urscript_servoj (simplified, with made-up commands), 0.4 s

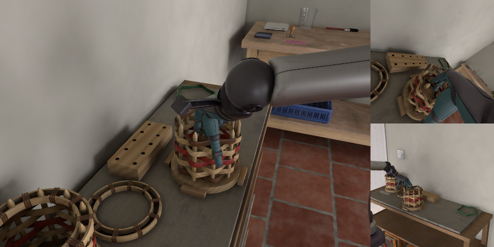R joints -76 34 -66 93 -14 57 75, 540 114 154, 6 -13 -99, 62 -77 14, 95, tips 16 -27 117, 22 94 128, 5 72 125, -10 43 56, -22 42 51. Torso joints 582. Base. Camera 390 637 525, 31 -80 -52, -93 -36 1
servoj([-1.3213, 0.5929, -1.1526, 1.6151, -0.2363, 0.9911, 1.3093])
rq_move(3)
set_thumb([0.016, -0.027, 0.117])
set_index([0.022, 0.094, 0.128])
set_middle([0.005, 0.072, 0.125])
set_ring([-0.010, 0.043, 0.056])
set_little([-0.022, 0.042, 0.051])
set_torso([0.582])
set_base([0.000, 0.000, 0.0000])

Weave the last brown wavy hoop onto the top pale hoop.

servoj([-1.3352, 0.5447, -1.1765, 1.5480, -0.2575, 1.0780, 1.2697])
rq_move(0)
set_thumb([0.016, -0.028, 0.116])
set_index([0.023, 0.105, 0.124])
set_middle([0.004, 0.072, 0.125])
set_little([-0.021, 0.041, 0.051])
set_base([0.000, 0.000, 0.0002])
